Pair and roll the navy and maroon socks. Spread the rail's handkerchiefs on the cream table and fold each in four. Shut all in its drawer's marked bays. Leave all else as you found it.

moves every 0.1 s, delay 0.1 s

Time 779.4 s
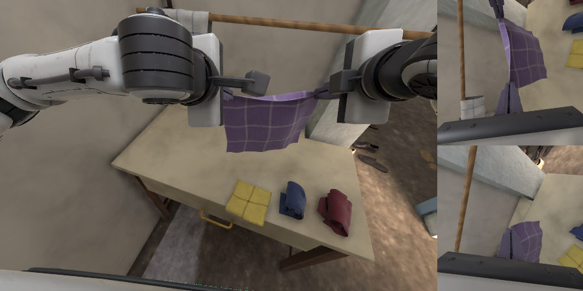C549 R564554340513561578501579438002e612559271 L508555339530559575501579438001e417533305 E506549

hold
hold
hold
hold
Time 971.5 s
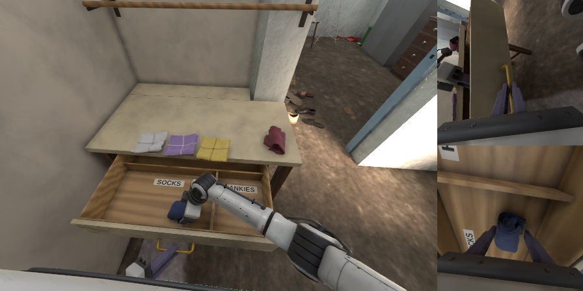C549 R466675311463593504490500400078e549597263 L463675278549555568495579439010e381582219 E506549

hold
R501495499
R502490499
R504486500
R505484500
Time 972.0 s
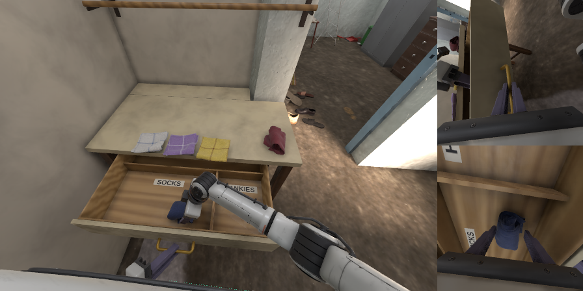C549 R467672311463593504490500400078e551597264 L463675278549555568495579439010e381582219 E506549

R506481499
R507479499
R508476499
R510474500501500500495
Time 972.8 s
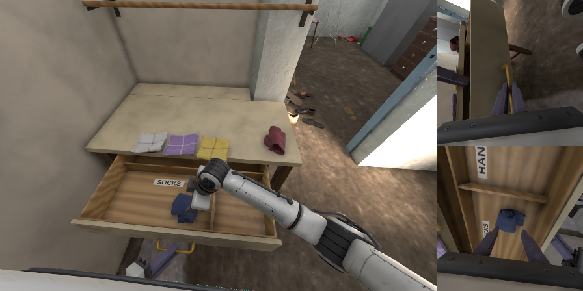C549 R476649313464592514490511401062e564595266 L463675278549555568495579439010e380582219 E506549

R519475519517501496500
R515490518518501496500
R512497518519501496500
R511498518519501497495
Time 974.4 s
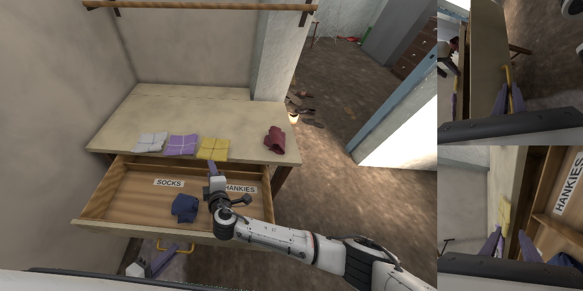C549 R493638343483537591496592461049e575600257 L463675278549555568495579439010e380582219 E506549

R503504508511501499500
R501503507509501499500
R500501504505500499500
hold
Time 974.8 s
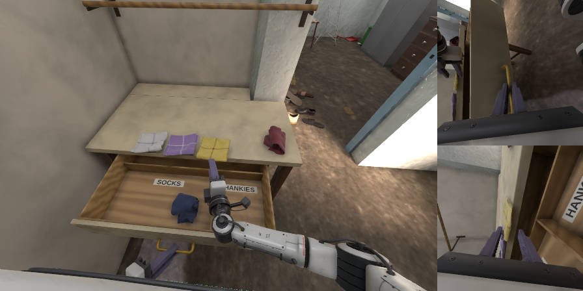C549 R494640346484524596497597475046e572602255 L463675278549555568495579439010e381582219 E506549

hold
hold
hold
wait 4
R501500504
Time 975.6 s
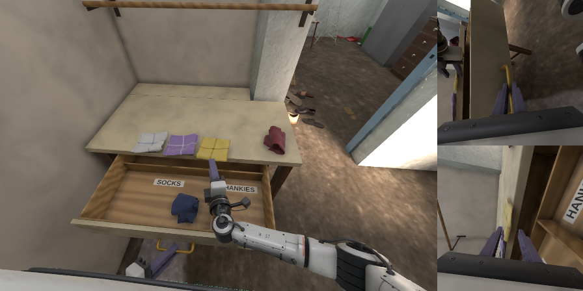C549 R494640346484524596498597476046e572602256 L463675278549555568495579439010e380582219 E506549

R501500509501500500497
R500500512
R499500513
R499500514e495495509
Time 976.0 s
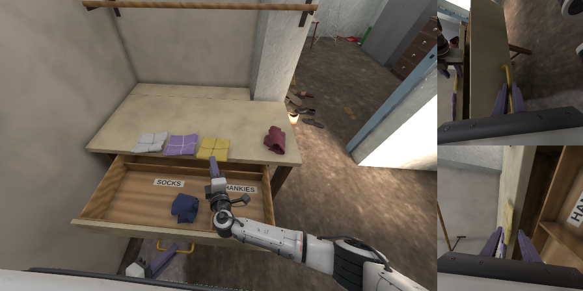C549 R495640351484523596498597477043e571601257 L463675278549555568495579439010e380582219 E506549

R500501513500500500497e496495509
R500500512
R500500509
R500500505
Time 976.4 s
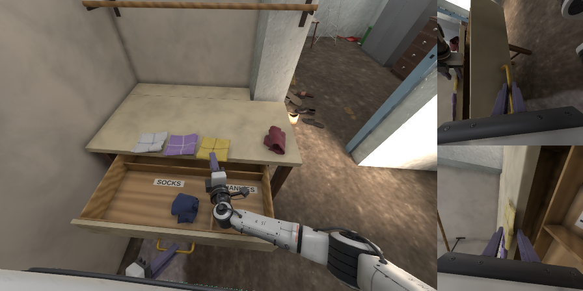C549 R495641357484523596497597477040e569599260 L463674278549555568495579439010e380582219 E506549

hold
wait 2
R500499499500500500490
R499500498499500500480
R499500498
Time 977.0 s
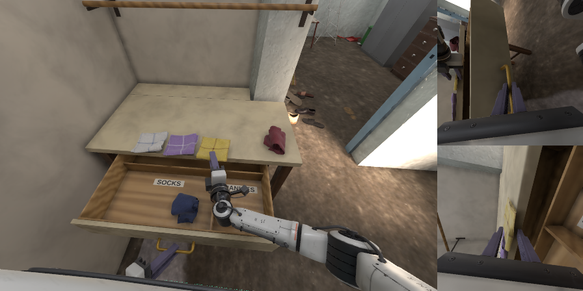C549 R495641357484523596497597476040e568599261 L463674278549555568495579439010e380582219 E506549

R499500498500500500470
hold
R499500498500500500460
R500500498
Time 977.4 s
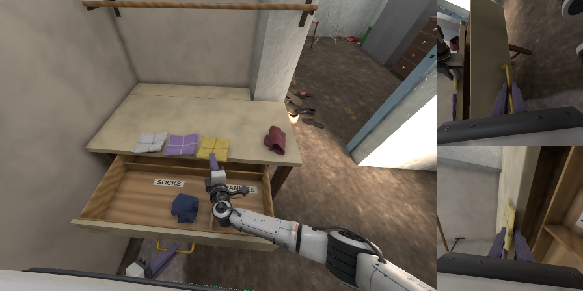C549 R494641357484523596497597476014e568599261 L463674278549555568495579439010e380582219 E506549

hold
hold
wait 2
R500499499496500500500
R500496498492500500500
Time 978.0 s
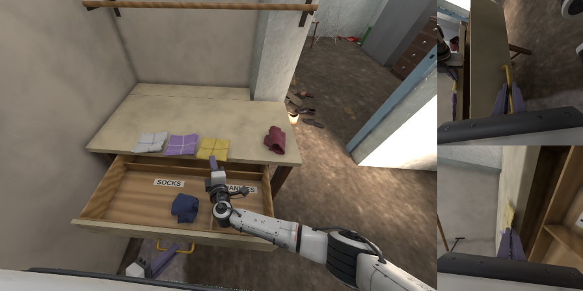C549 R494641357484523596497597476003e568599260 L463674278549555568495579439010e380582219 E506549

R500494498490500500500
R500492499489500501500
R500491499488500501500
R500489499487500501500
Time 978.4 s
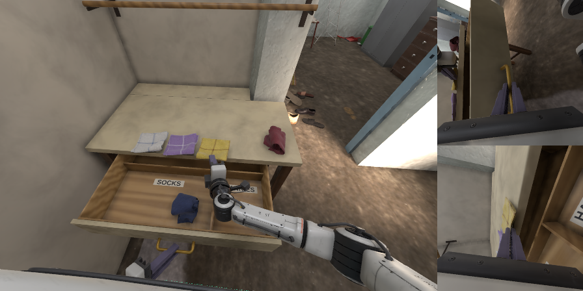C549 R494639356483537592497593462003e572597262 L463674278549555568495579439010e380582219 E506549

R499487499486500502500
R500486499485501502500
R501485499484501501500
R500483498484500501500
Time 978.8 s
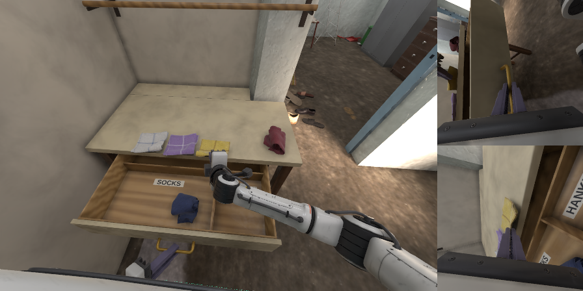C549 R494634356482555582494583444003e574593268 L463674278549555568495579439010e380582219 E506549

R500480498483500502500
R500478498482500502500e498477521
R501472497482500502500
R503467496482500502500
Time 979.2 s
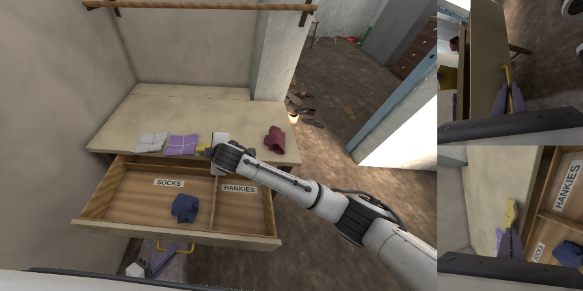C549 R495625355481573566492565425003e574585276 L463675278549555568495579439010e381582219 E506549

R506467495482500501500
R508472493482500501500
R512483490486500502500
R518494487491500501500
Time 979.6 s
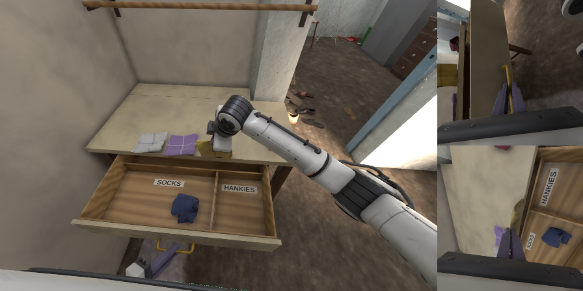C549 R497612353479588543491543410003e572574284 L463675278549555568495579439010e381582219 E506549

R525501483493500500500
R529503480494500500500
R528504483496500501500
R525505488497500500500
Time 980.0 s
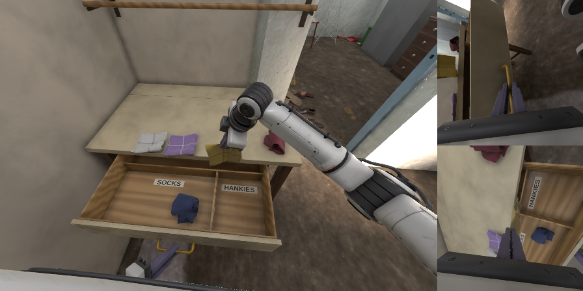C549 R508611346478592533491532406003e580574282 L463675278549555568495579439010e381582219 E506549

R522509492
R520513494499500500500
R517517496
R515519497499501500500
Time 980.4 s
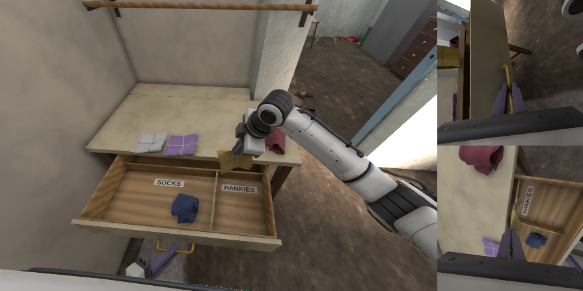C549 R518615342477593530491529405003e588577277 L463675278549555568495579439010e381582219 E506549

R513520498
R512521499
R510520499
R508517500
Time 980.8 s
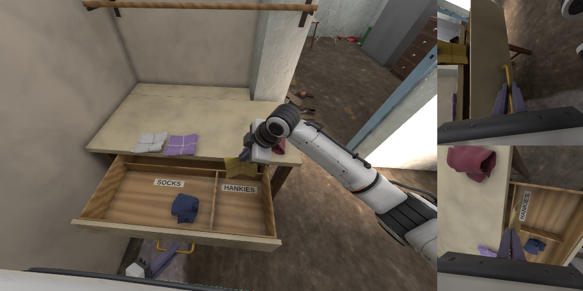C549 R524624342477593529490528404003e593580272 L463675278549555568495579439010e381582219 E506549

R504510500
hold
hold
hold
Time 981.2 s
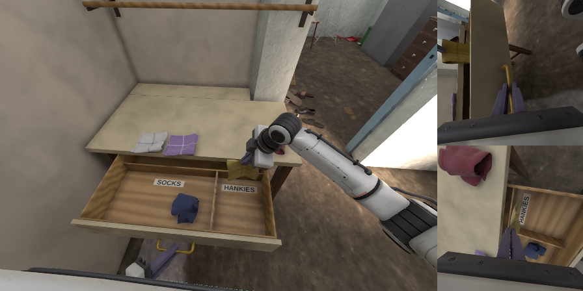C549 R526629342477593530490528405003e594582270 L463675278549555568495579439010e381582219 E506549

hold
hold
hold
hold
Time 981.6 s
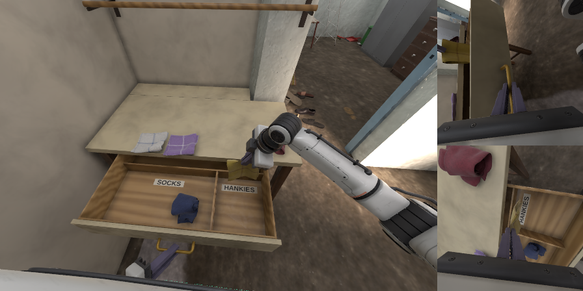C549 R526629342477593530490528405003e594582270 L463675278549555568495579439010e381582219 E506549

hold
R500499499499499500500
hold
R500499500500500500500
hold
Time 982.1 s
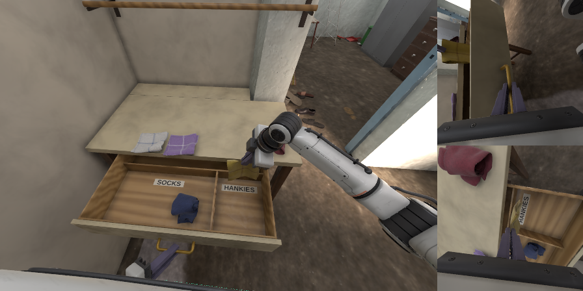C549 R526629342477593528491527404003e594581270 L463675278549555568495579439010e381582219 E506549

hold
hold
hold
hold
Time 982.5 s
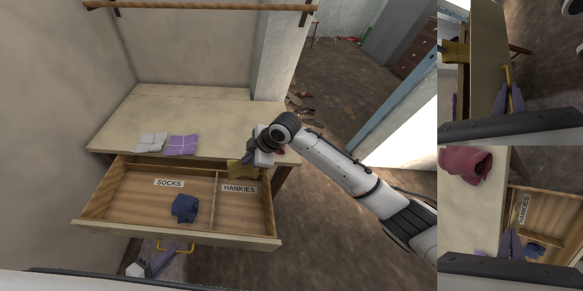C549 R526629342477593529491527404003e594581270 L463675278549555568495579439010e381582219 E506549

hold
hold
R500500500
R500504502
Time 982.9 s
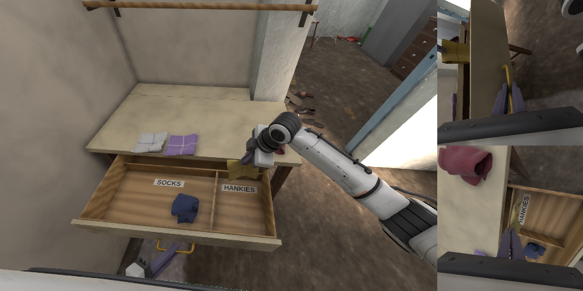C549 R526629342477593529491527404003e594581270 L463675278549555568495579439010e381582219 E506549

R499508504
R499510505501500500500
R499510504
R499512503501500500500
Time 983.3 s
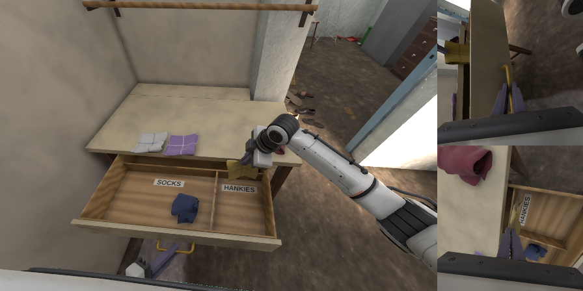C549 R526632344477593529491528404003e593582270 L463675278549555568495579439010e381582219 E506549

R499512503501500500500
R499513503502500500500
R499513502
R500514500501500500500
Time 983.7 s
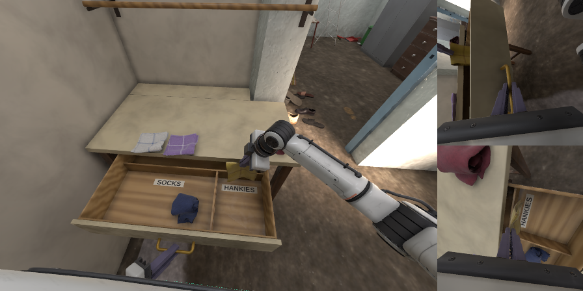C549 R525638345477592531491529405003e592584269 L463675278549555568495579439010e381582219 E506549

R500514498
R499513493
R499512489
R499511485
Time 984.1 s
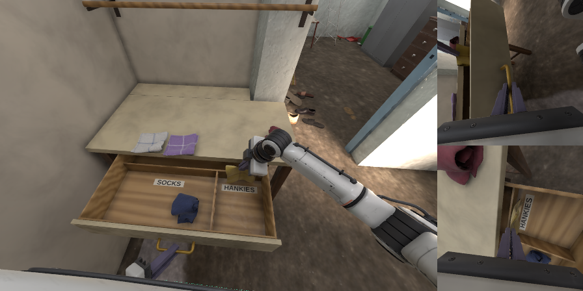C549 R525644344477592532491530405003e591586267 L463675278549555568495579439010e381582219 E506549

R498508483
R498507482
R498508482499500500500
R499510483
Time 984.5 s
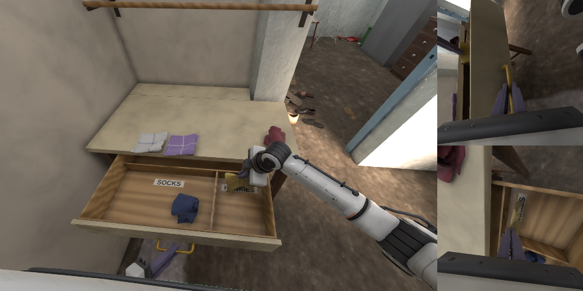C549 R525648337477592532491530405003e593589263 L463675278549555568495579439010e381582219 E506549

R498510484498500500500
R498512484
R499513485499500500500
R499514486
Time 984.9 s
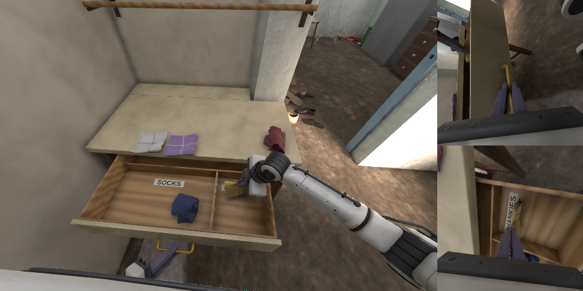C549 R524653330477593530491528405003e594591259 L463675278549555568495579439010e381582219 E506549

R499513487499500500500
R499514488
R499513488499500500500
R499513488
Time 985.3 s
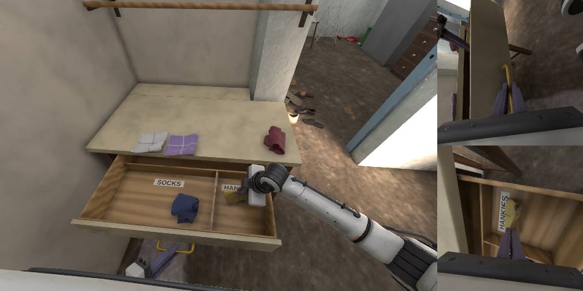C549 R523660325477593529491527404003e595593255 L463675278549555568495579439010e381582219 E506549

R499513489499500500500
R499513490
R499512490499500500500
R499511491
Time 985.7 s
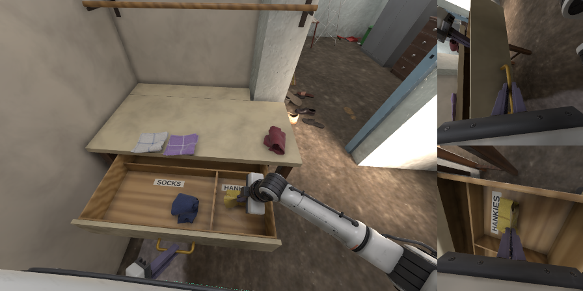C549 R523666320477593527491526404003e595595252 L463675278549555568495579439010e381582219 E506549

R499511491499500500500
R499510491
R499508492499500500500
R499507492498500501500
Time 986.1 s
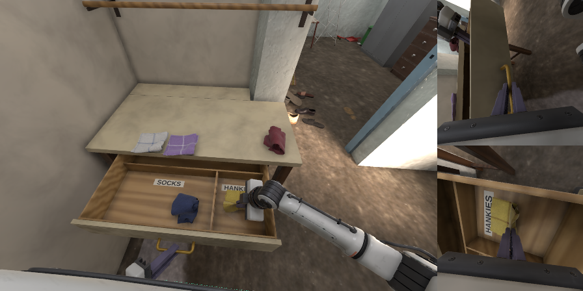C549 R523671316477594526491525404003e594597250 L463675278549555568495579439010e381582219 E506549

R499505493498500501500
R500503495
hold
hold
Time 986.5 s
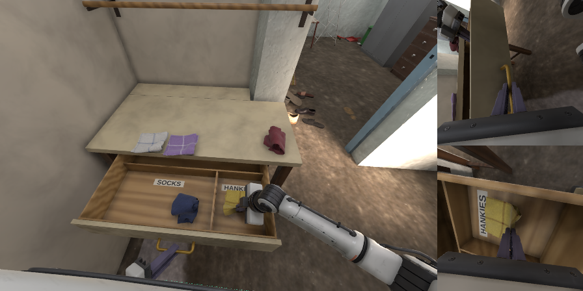C549 R522673313476594524490522403003e595597249 L463675278549555568495579439010e381582219 E506549

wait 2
R500499500499500500510
R499499500499500500511
R499499499
R499500498499500500511
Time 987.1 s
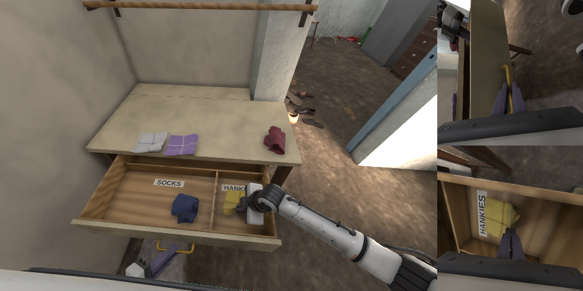C549 R522673313476594523490521403009e594597249 L463675278549555568495579439010e381582219 E506549

hold
hold
hold
R499499495498500500500
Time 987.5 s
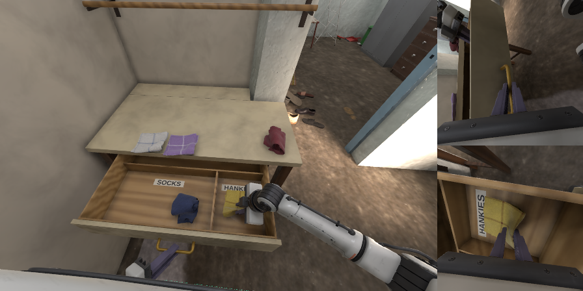C549 R522673313476595522490520403020e594597249 L463675278549555568495579439010e381582219 E506549

R499499491497500500500
R498498490496500500500
R499497489495500500503
R499494491495500500500
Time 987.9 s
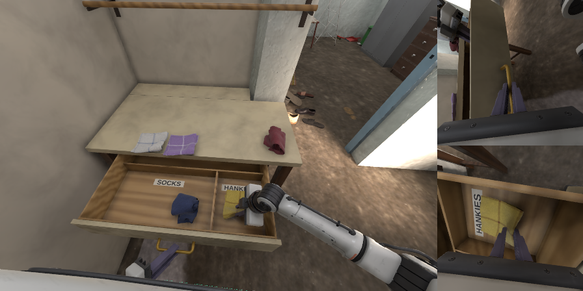C549 R522673310476595518490516402020e594597249 L463675278549555568495579439010e381582219 E506549

R501491492496500500505
R502486494496500501500
R503481495496500501505
R503475498
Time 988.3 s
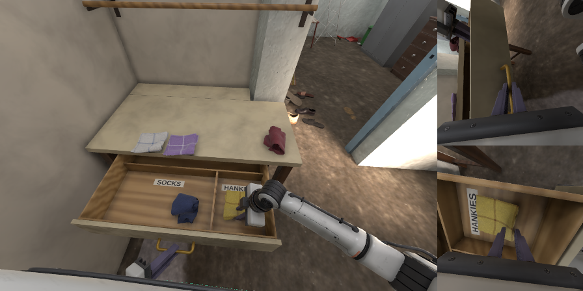C549 R522669306475596512490510401025e595596250 L463675278549555568495579439010e381582219 E506549

R505469502499500500506
R507464506500500499500
R507461508501500499504
R507463509
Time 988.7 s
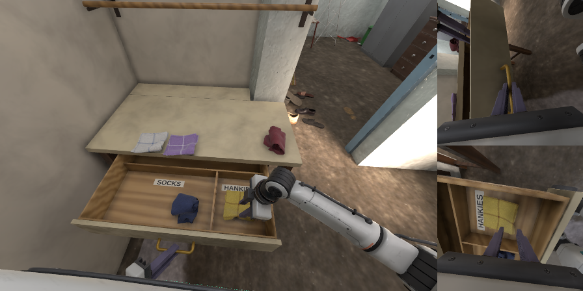C549 R524656307475596510490508401036e599592253 L463675278549555568495579439010e381582219 E506549

R506468509
R504481505
R501493501
hold
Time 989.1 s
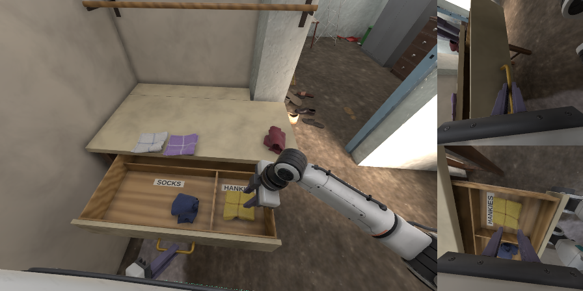C549 R527643311476596511490509401040e601588257 L463675278549555568495579439010e381582219 E506549

hold
hold
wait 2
R499501499
hold
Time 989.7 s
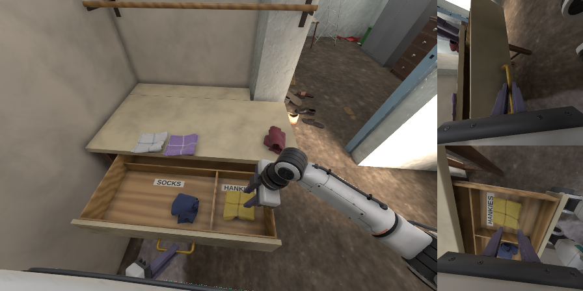C549 R527642311476596511490508401040e601588257 L463675278549555568495579439010e381582219 E506549

hold
R500499500
hold
R500501500500502500500
R499503500499505499500
R499504500498508499503
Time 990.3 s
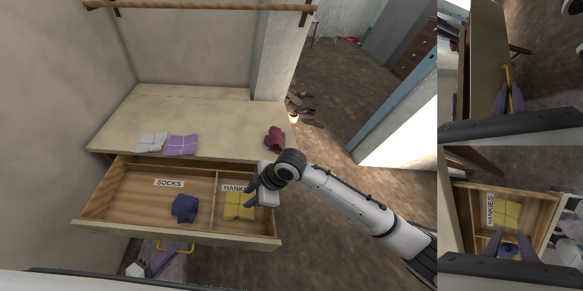C549 R527643311476597511488508401040e601589257 L463675278549555568495579439010e381582219 E506549

R499505500498509498500
R499506500498510498504
R499507500498511498500
R499507499498511497506
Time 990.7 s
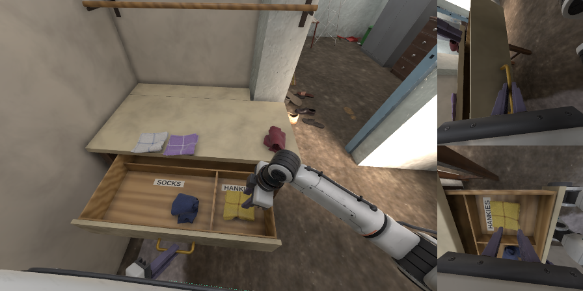C549 R526646311480597511474505404042e598590257 L463675278549555568495579439010e381582219 E506549

R498508499497512497500
R498508500497513498500
R499508500497514497500
R499509499497514497504
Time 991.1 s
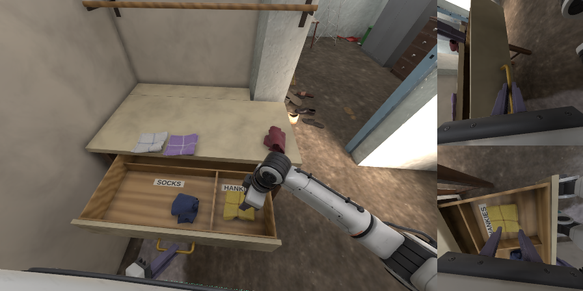C549 R526649311486599509456502410046e593593258 L463675278549555568495579439010e381582219 E506549

R499509499497514497500
R499509500497515497503
R499510499497515497500
R499510499497516497500
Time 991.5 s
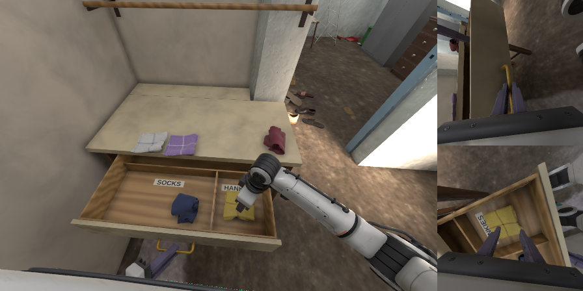C549 R525654311492599507437500422053e588595258 L463675278549555568495579439010e381582219 E506549

R499510499496516497500
R499510499497517497503
R499511499499517499500
R499511499500518500500
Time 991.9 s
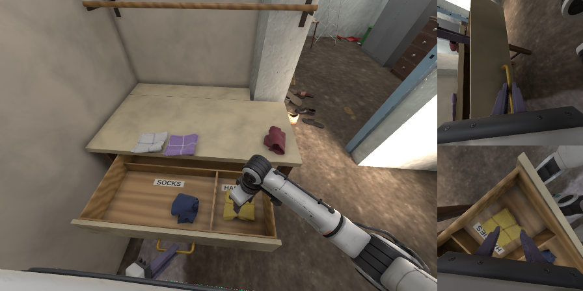C549 R525659311498600503419500441056e582597258 L463675278549555568495579439010e381582219 E506549

R499511499500518500500
R498511500501518500500
R498512499501518500500
R498512498500518500503
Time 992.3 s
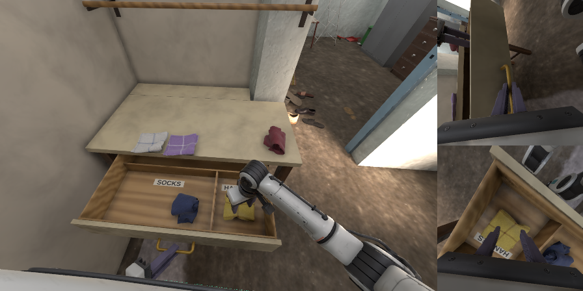C549 R524664311498600504406500466056e578600255 L463675278549555568495579439010e381582219 E506549

R498511499500518500500
R499511499500518500500
R499511499500518500500
R499511499500516500500
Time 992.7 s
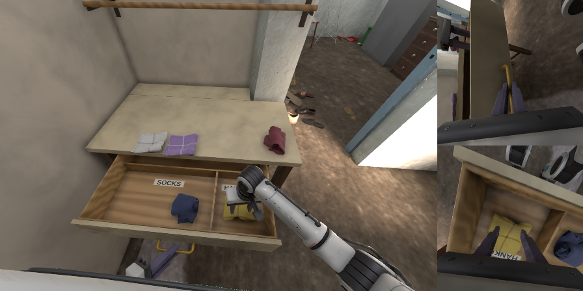C549 R524669310499600503401500490059e574603252 L463675278549555568495579439010e381582219 E506549

R500510499501513500500
R500510498501508500500
R499510499500503500500
R500511499
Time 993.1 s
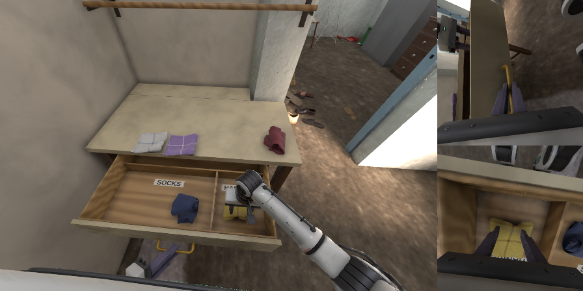C549 R523674310500600504400500510059e572605249 L463675278549555568495579439010e380582219 E506549

R500509499
R500507499
R500504499
R500502498
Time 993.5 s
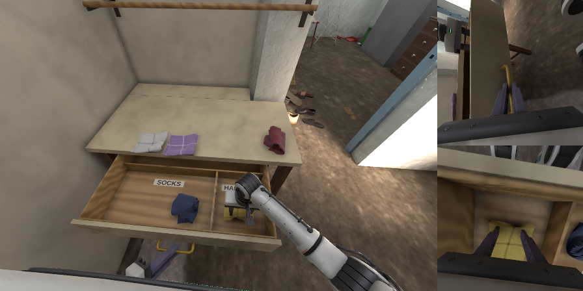C549 R523678310500600503400500510059e571605249 L463675278549555568495579439010e380582219 E506549

R500501497
R500500496
R500500496
R499500495
